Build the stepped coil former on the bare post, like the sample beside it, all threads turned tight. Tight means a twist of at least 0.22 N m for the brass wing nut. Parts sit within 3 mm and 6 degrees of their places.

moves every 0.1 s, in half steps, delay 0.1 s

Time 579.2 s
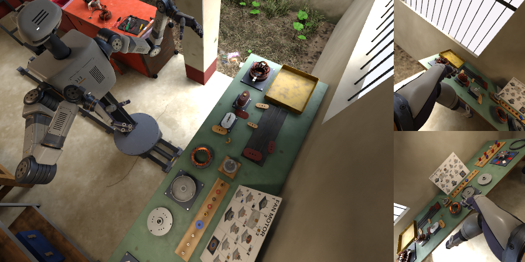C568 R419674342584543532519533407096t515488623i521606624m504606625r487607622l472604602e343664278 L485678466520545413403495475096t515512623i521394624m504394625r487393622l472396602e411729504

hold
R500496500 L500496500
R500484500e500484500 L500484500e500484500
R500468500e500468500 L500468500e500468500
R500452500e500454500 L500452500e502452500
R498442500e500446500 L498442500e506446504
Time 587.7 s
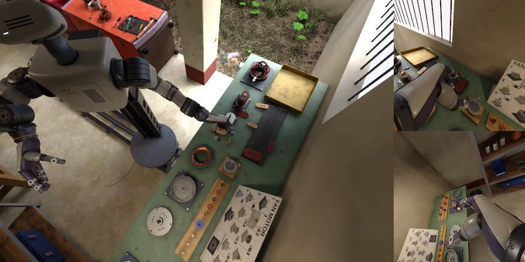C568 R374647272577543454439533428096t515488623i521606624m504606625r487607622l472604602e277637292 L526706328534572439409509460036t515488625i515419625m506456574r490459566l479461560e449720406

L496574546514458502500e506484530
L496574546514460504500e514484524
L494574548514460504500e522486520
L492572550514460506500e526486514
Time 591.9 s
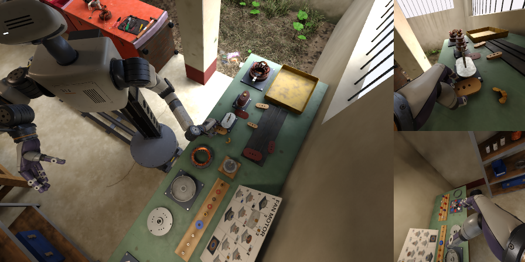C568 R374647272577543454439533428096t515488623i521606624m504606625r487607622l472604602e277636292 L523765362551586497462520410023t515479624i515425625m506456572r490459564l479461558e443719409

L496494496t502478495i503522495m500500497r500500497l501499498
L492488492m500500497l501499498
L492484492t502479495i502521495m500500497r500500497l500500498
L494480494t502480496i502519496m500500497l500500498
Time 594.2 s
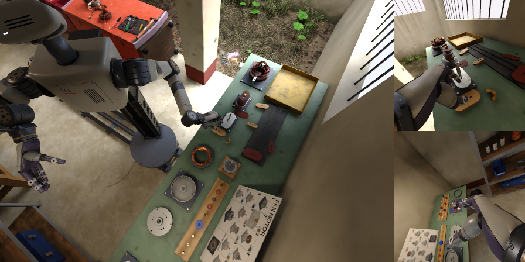C568 R374647272577543454439533428096t515488623i521606624m504606625r487607622l472604602e277636292 L523749362545587479436515425037t515489625i515417626m506457574r490459566l478461559e452705429

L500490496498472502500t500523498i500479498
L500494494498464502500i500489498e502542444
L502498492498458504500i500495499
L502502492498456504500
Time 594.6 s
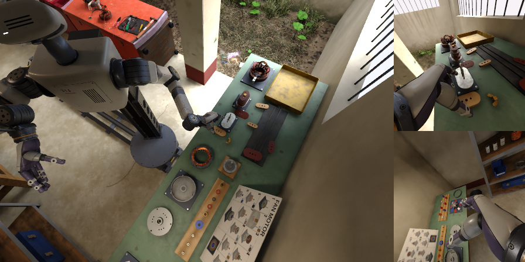C568 R374647272577543454439533428096t515488623i521606624m504606625r487607622l472604602e277636292 L523748362547587486450513414071t515512623i515395624m506457574r490459566l478461559e452710422

L502504494498456504500
L500506494498458502500e507534430
L500506494496458502500
L502506494496456502500e485536412
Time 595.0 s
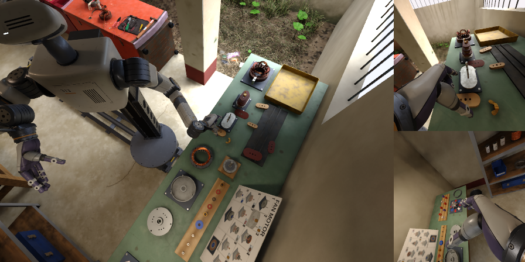C568 R374647272577543454439533428096t515488623i521606624m504606625r487607622l472604602e277636292 L523749361547588498476511403070t515512623i515396624m506457574r490459566l478461559e452718409

L504506494496456502500e457544386
L502508492498456502500e445542370
L500508494498458502500e453530372
L500506494496456502500e467516378
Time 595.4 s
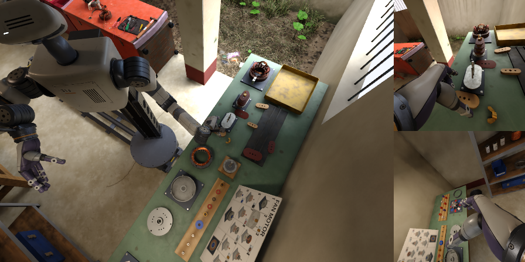C568 R374647272577544454439533428096t515488623i521606624m504606625r487607622l472604602e277636292 L524750360545589509505508400070t515512623i515396624m506457574r490459566l478461559e446725390

L500506496496456500500e481506386
L502508496496456500500e491498390
L502508496498458500500e499492396
L502506494496458500500e505484404
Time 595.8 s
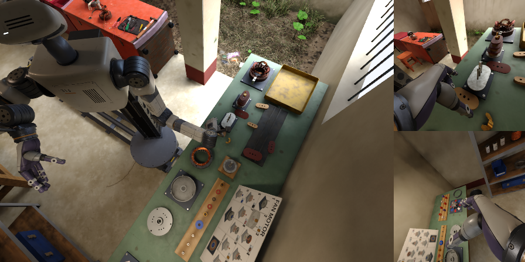C568 R374647272577543454439533428096t515488623i521606624m504606625r487607622l472604602e277637292 L524751360539590520536505407070t515512623i515396624m506457574r490459566l478461559e442727362

L502506494496458500500e513480410
L502506496496458498500e519476416
L502506498498456498500e525474422
L502506496498456498500e529470428
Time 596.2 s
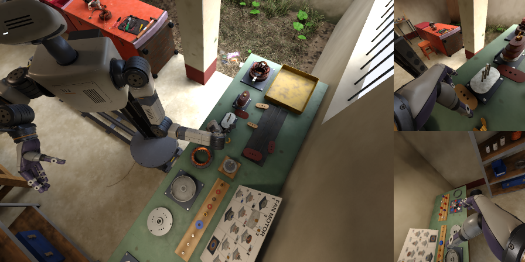C568 R374647272577543454439533428096t515488623i521606624m504606625r487607622l472604602e277636292 L524752359534590527557503418070t515512623i515396624m506457574r490459566l478461559e444724350

L502508496496458498500e532470436
L502510496496460498500e532470446
L502512498496464498500e530472454
L502512500498474500500e522476464
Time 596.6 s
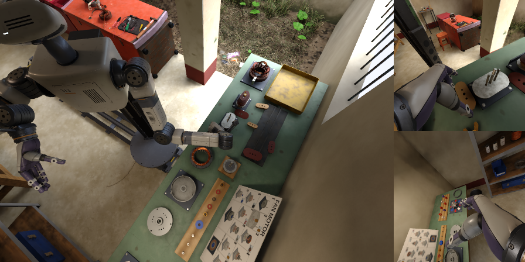C568 R374647272577543454439533428096t515488623i521606624m504606625r487607622l472604602e277636292 L524754359526590534579500439070t515512623i515396624m506457574r490459566l478461559e451717335

L502510500500486500500e512482472
L500508500500494500500e504488480
Le500490484
L500502500
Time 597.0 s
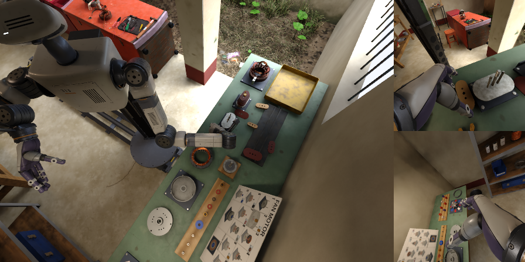C568 R374647272577543454439533428096t515488623i521606624m504606625r487607622l472604602e277637292 L524756359524591535583500445070t515512623i515396624m506457574r490459566l478461559e452714331

hold
hold
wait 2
L500508500
L500518502500498500500e500494490
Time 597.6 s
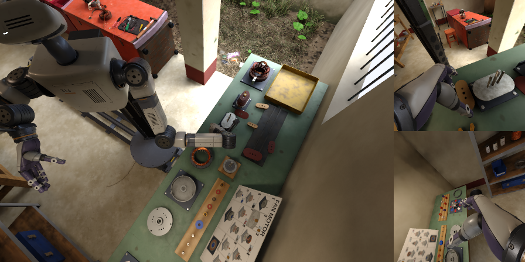C568 R374647272577543454439533428096t515488623i521606624m504606625r487607622l472604602e277636292 L524756359524591535583500445070t515512623i515396624m506457574r490459566l478461559e452713330

L500532502e502488482
L500538500e504484478
L500540500e504488484
L500534500e504490488
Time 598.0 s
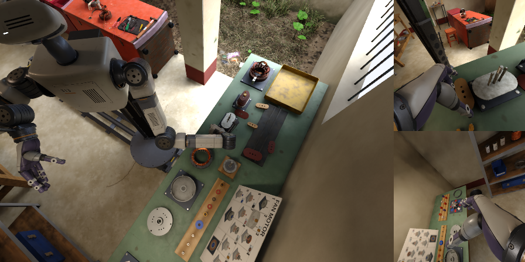C568 R374647272577543454439533428096t515488623i521606624m504606625r487607622l472604602e277636292 L524761359523591535584500446070t515512623i515396624m506457574r490459566l478461559e453712328

L500522500e504492490
L502514500e504492490
hold
hold
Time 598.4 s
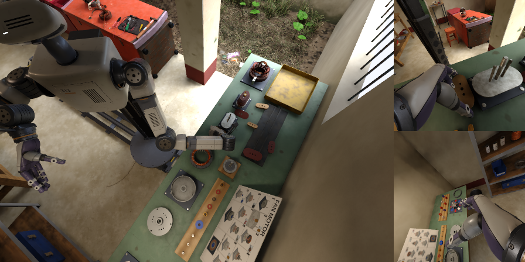C568 R374647272577543454439533428096t515488623i521606624m504606625r487607622l472604602e277636292 L524766359523591535584500446070t515512623i515396624m506457574r490459566l478461559e454710326

hold
L500502502
Li500498499e502492490
hold
L500502498i500497499
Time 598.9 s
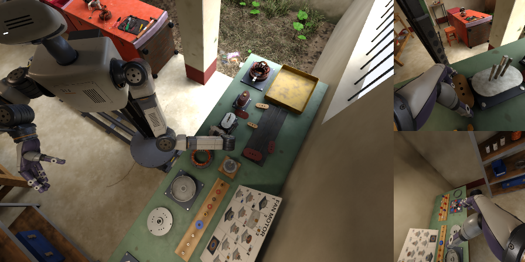C568 R374647272577543454439533428096t515488623i521606624m504606625r487607622l472604602e277636292 L524767360523591535584500446071t515512623i515396624m506457574r490459566l478461559e454710325

hold
hold
Li500499500
Lt500489501i500512502
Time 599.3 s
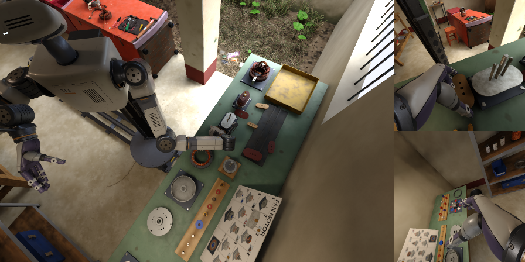C568 R374647272577543454439533428096t515488623i521606624m504606625r487607622l472604602e277636292 L524767359523591535584500446072t515512623i515393623m506457574r490459566l478461559e454709324

hold
Lt500495501i500507501
Lt500489503i500511503m500500499r500500499
Lt500481504i500522504m500500497r500500497l501499498
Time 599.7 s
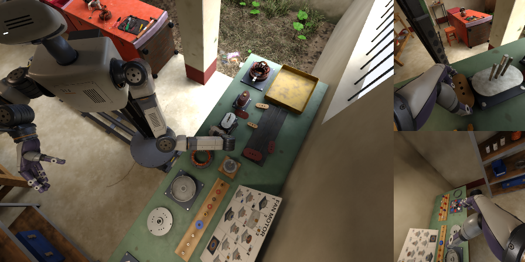C568 R374647272577543454439533428096t515488623i521606624m504606625r487607622l472604602e277636292 L524767359523591535584500446065t515508624i515399624m506457574r490459566l478461559e454709324

Lt501471503i501528503
L500496500i501527503m500500497r500500497l501499497
L498486498m500500497r500500497e498492486
L496472494i501528503m500500497l500500498e494486478
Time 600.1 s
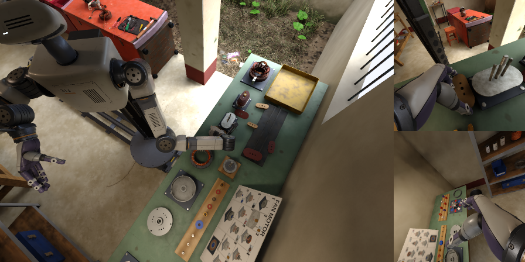C568 R374647272577543454439533428096t515488623i521606624m504606625r487607622l472604602e277636292 L524767359523591535584499446064t515507624i515400625m506456571r490459562l479460557e454709324

L494454490m500500497r499500497l500500498
L494450490
L496454494m500500497r500500497l500499498
L498464498
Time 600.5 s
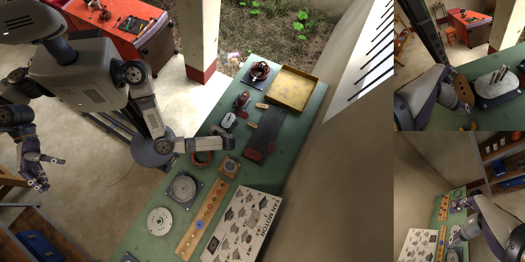C568 R374647272577543454439533428096t515488623i521606624m504606625r487607622l472604602e277637292 L523758358523591535584499446065t515508624i515399625m506456567r490459559l479460554e452706319

L500472500500504500500t500471503m500500497r500499498l500499498
L500474502500512500500
L500470504500524500500
L502464506500532498500m500499498r500499499l500499499
